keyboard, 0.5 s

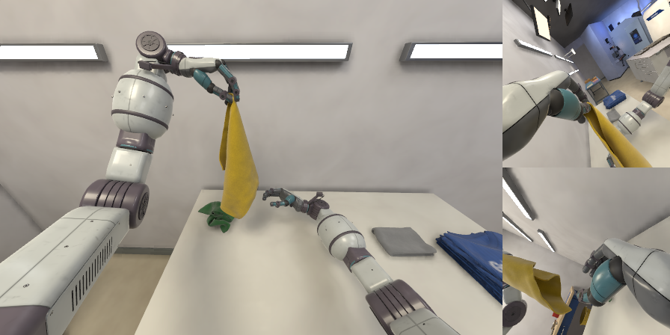R 89 534 620, -88 -17 -44, -45 1 89, 42, tips 21 27 153, 30 89 155, 6 89 155. L -73 82 566, 53 85 -5, -84 53 9, 0, tips 27 -71 148, 29 -87 154, 7 -49 148. Base. Head 0 30. Camera 1525, 0 50 87, 100 0 0

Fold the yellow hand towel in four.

R> x1
